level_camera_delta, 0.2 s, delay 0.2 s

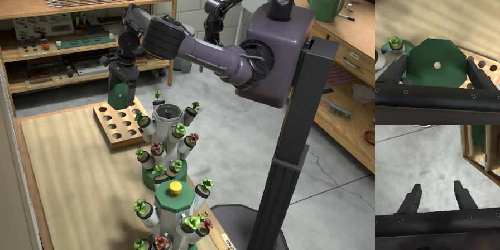R 165 917 1587, -1 100 0, -95 -1 -31, 55. L -171 801 1163, -14 99 -10, -65 -2 76, 99. Base. Camera 1138, 5 62 78, 100 -8 0

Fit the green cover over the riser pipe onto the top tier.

R500500500500500500500 L559435535488507508492 B500500500
